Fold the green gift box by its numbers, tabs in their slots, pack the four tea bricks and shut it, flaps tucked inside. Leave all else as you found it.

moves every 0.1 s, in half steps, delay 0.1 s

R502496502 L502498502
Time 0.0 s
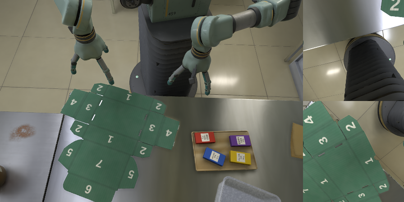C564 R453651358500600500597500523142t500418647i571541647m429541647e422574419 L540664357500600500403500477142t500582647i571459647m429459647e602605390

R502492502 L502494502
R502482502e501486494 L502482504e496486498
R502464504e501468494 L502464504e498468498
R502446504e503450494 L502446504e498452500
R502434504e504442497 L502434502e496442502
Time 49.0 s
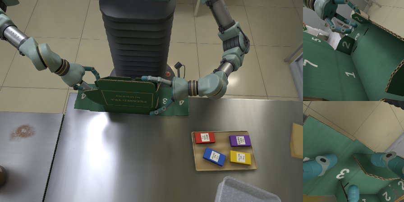C564 R442689360552585504584448515055t500465646i531518647m469518647e360621404 L502676349404528507520547586142t500591641i578455642m423455642e594669405

R502498484498596498500t500497500e486554535 Lt500497502m501502501
R506492483496584500500e496554520
R512484481490566503500t500497501e509562505
R527480479488518513500e529550473 Lm501502501
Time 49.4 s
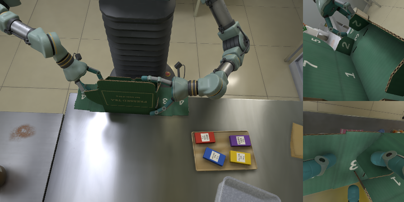C564 R442688357546585474579448468056t500464646i532517647m469518647e357627410 L502676349404528507520547586142t500590642i578455642m422455641e594669404

R541482479491466525500i499502500e548522439
R545486479496434530500t500501500 Lm502503502
R542490485499430528500t500499500i502505500m498501500
R541492491501450522500i503506500 Lt500498500m503503503
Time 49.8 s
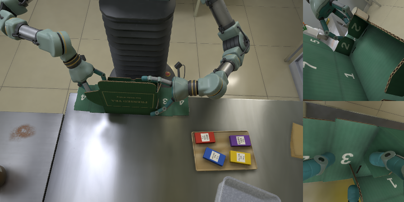C564 R448686353538589476589457483056t500463647i531516646m468518647e363632403 L502676349404528507520548586142t500590642i578455642m421454641e594669405

R543494497502472520500
R548494500502490520500t500497500i505507500m496503500 Lt500498501m503504503
R548496500501498522500t500498500
R542496499502500518500t500493500i510509500m490507500 Lt500497502
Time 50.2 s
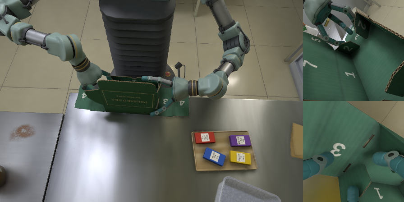C564 R454686352531593483595468497062t500460647i534520646m466518646e371629393 L502676349404529507521547586142t500592641i578455642m421454641e594669404

R530498500505500513500t500498500i506505500m494505500 Lm504505503
R520498500507500509500t500491500i513508499m488509500 Lt500495503
R514498500509500507500t500497500i508504500m493506500 Lt500494503
R514496500509498507500t500490500i514507499m486509499
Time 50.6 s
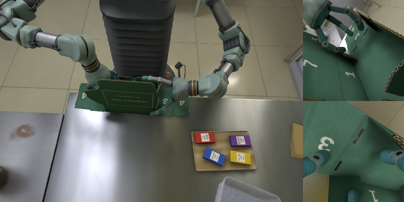C564 R459686352524596485597475496082t500453647i543527646m458525647e379626385 L502676349404528507521547586142t500592641i578455642m421454642e594669404

R514496500509498505500t500491500i514506499m487508499 Lm504505502
Rm488506499 Lt500494503
R508498501i509503499 Lm504505502
R504498502500500502500i508501499
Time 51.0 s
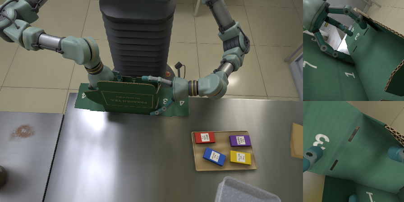C564 R461686351521597490598478496099t500444647i550532646m450530646e383625382 L502676349404528507521547586142t500592641i578455642m421454641e594669404

R504498502m492503499 Lt500493503m504506503
R503484504i507501499 Lt500494503m502504502
R503466508t500501500i504499500m497501500 Li496502502m504504503
R498442514498498498500t500510499i492494500m508495500 Lt500491504i491505504m509506505
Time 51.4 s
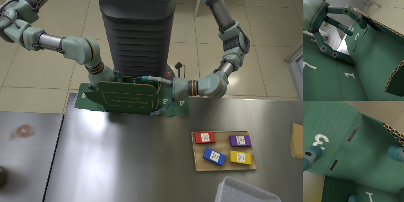C564 R462685351520597490598479496100t500444647i551531646m449530646e384625382 L502676349404528507521547586142t500592641i578455642m421453640e594669404

R488428519498496496500i490493500m511493500 Lt500489505i487508506m514509507
R457434523495484489500t500508500i489494500m511494500e443464537 Lt500492503i492505504m510507505
R425448523492470479500t500508500i489494500m511494500e409484572 Lt500493503i495503503
R396466524487458472500t500510500i489494500m510494500 Lt500497502i501499500m502504502
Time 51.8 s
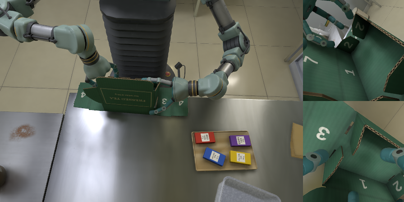C564 R459674354524596490597476501079t500454646i542524646m458524646e380619384 L502676349404528507520547586142t500585644i567462647m428456644e594670405

R383476522484452468500t500501500i497499500m503498500 Lt500498501i504497498m500503501
R386486525474440469500t500511498i486492497m514492497 Lt500499501m500502501
R396494528463426471500t500503500i496498500m504498500 Lt500499500i504497498m500502501
R412504530450414478500t500512498i486492497m513492497 Lt500499500i503498499
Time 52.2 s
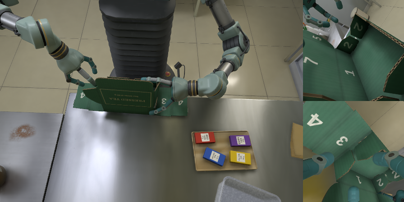C564 R441670358544589490586461532054t500464646i530518645m470518645e360620403 L502676349404528507520547586142t500586644i570460646m425456643e594669405

R424510531442410483500t500498501i503501501m497501501 Lt500499500i503498499m501502501
R436516531435410486500t500497501i504502501 Lt500499501m501502501
R444520532431408490500
R452522528426408493500 Li501500500
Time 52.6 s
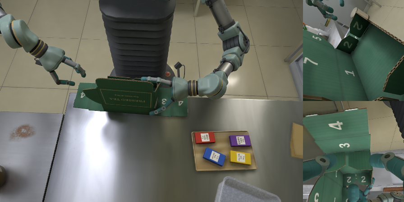C564 R429672362557581489558469575051t500465646i529516646m471516646e349622422 L502676349404528507520547586142t500587643i573458645m424455643e594669405

R465526524422406499500 Lt500498501
R478530519417404504500
R492534515416402508500
R499534510420406511500
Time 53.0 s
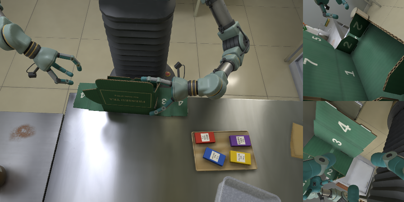C564 R423676366566575488509508599056t500464647i531518646m469518646e346623432 L502676349404528507520547586142t500588643i574458645m423454643e594669405

R503530508432420512500 Li501500499
R505522507446440510500
R505512505467464506500
Lm501502501
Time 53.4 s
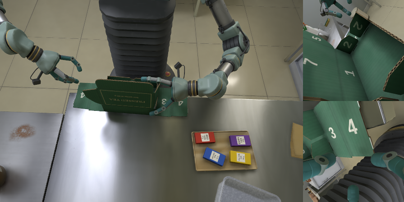C564 R422682367567574489460548578056t500464647i531518646m469518646e346626433 L502676349404528507520547586142t500588643i574458644m423454643e594669405

hold
hold
R502500502 Lt500498501
R501516506500502500500 Lt500499500m501501500
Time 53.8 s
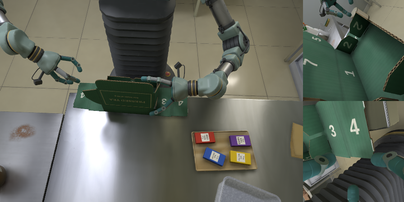C564 R423683368567574489456550574056t500464647i531518646m469518646e346626433 L502676349404528507520547586142t500588643i575458644m422454642e594669405

R505536511500504500500 Lt500501500m501500500
R519550508e505516489 Lt500502499i502499499m499499499
R540550505 Lt500502499i503498498m498499499
R567534498 Lt500501499m498500499
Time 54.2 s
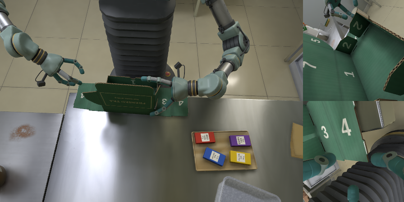C564 R424689369566574489457550575056t500464647i531518646m469518646e346627433 L502676349404528507520547586142t500592642i575457644m421452640e594669405

R585512496
R583486496499500506500
R571464498501502512500 Lt500499500m501503501
R557448499502502520500
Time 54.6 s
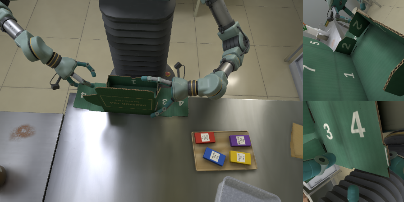C564 R437691368565575489456550575056t500464647i532518646m469518646e350631425 L502676349404528507520547586142t500593640i577456642m418450638e594669405

R549442498503502529500
R547444498501504538500 Lt500498501m503504503
R549448496502504547500
R555454495502506553500e586444369 Lm504504503
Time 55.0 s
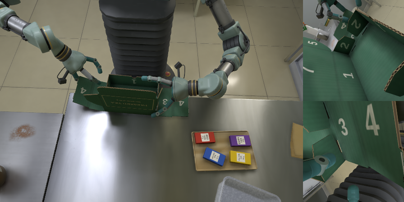C564 R444683367551585489450540577058t500464647i533520647m469518646e354628414 L502676349404528507520547586142t500594640i578456642m417450638e594669405

R561458493503506557500i497497500 Lm505505504
R569466494503506557500 Lt500497502
R575472495503506555500i496496500 Lm505505504
R569480496502504547500 Lt500496502
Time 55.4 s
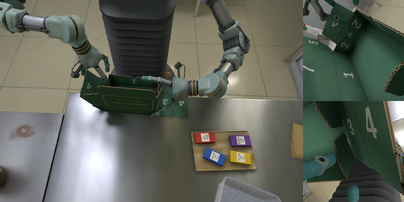C564 R452677366526596489443524579058t500464647i533520647m469518646e370619392 L502676349404528507520547586142t500594640i578456642m417451638e594669405

R555484497502502536500i496496499 Lm505505504
R520486500500498516500
R483484504498494496500i497496499
R445480507497488475500
